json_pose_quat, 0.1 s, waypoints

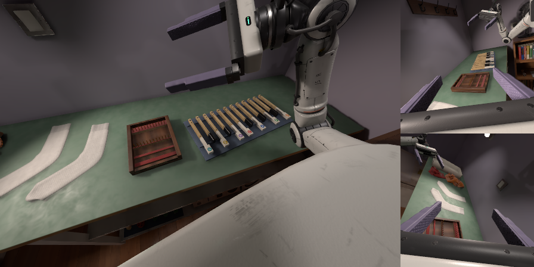R 439 -124 382, 53 79 -31, 82 -38 43, 128. L 420 336 261, 30 -95 -12, -95 -28 -13, 128. Base. Head -27 50. Camera 139 -35 498, 57 -29 -77, -45 -89 0
{"right": {"position": [0.439, -0.124, 0.382], "rotation": [0.146, -0.606, -0.536, -0.569], "gripper": 0.128}, "left": {"position": [0.420, 0.336, 0.261], "rotation": [0.355, 0.573, -0.483, 0.560], "gripper": 0.128}, "base": [0.000, 0.000, 0.000], "head": [-0.471, 0.873]}

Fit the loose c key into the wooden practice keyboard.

{"right": {"position": [0.443, -0.120, 0.374], "rotation": [0.147, -0.622, -0.535, -0.552]}, "left": {"position": [0.421, 0.336, 0.261], "rotation": [0.354, 0.573, -0.482, 0.561]}, "head": [-0.453, 0.871]}
